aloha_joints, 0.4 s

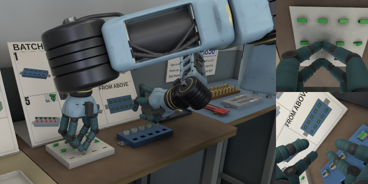R joints 75 9 -121 115 18 -115 -82, 418 -66 87, 83 -31 -47, -56 -44 -70, 37, tips 19 -26 111, 19 27 111, -19 16 131, -19 -16 131. L joints 67 42 -86 96 -109 80 -51, 471 168 38, 0 0 -100, -28 -96 0, 0, tips 19 7 131, 19 -7 131, -19 -6 130, -19 6 130. Torso joints 738. Base. Camera 2 727 394, 46 -84 -27, -86 -50 8
[1.161, 0.730, -1.497, 1.673, -1.897, 1.399, -0.894, 0.00, 0.019, 0.007, 0.131, 0.019, -0.007, 0.131, -0.019, -0.006, 0.130, -0.019, 0.006, 0.130, 1.301, 0.163, -2.118, 2.001, 0.311, -2.001, -1.438, 0.33, 0.019, -0.026, 0.111, 0.019, 0.027, 0.111, -0.019, 0.016, 0.131, -0.019, -0.016, 0.131, 0.738, 0.000, 0.000, 0.000]

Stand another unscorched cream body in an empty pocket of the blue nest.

[1.183, 0.741, -1.482, 1.698, -1.877, 1.430, -0.889, 0.00, 0.019, 0.000, 0.127, 0.019, 0.004, 0.125, -0.019, 0.005, 0.125, -0.019, -0.005, 0.125, 1.118, 0.478, -1.862, 2.162, 0.214, -1.950, -0.836, 0.33, 0.019, -0.026, 0.111, 0.019, 0.026, 0.110, -0.019, 0.017, 0.131, -0.019, -0.017, 0.131, 0.738, 0.000, 0.000, 0.000]
